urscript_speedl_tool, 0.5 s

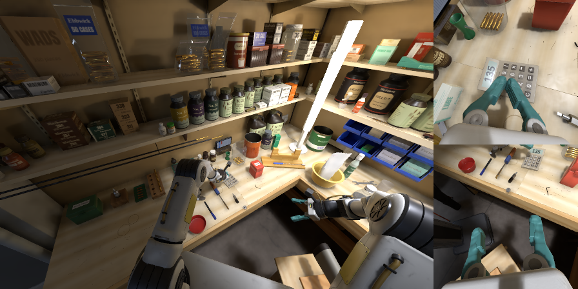R 346 633 336, -65 68 34, 37 -11 92, 72. L 63 752 635, 39 68 61, 55 36 -75, 0. Camera 1630, 0 62 79, 100 0 0

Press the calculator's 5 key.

speedl(in_tool([0.000, -0.001, -0.001, 0.00, 0.00, 0.00]), a=5) # right
rq_move(0) # right
speedl(in_tool([0.006, -0.003, -0.159, 0.00, 0.00, 0.00]), a=5) # left
rq_move(0) # left
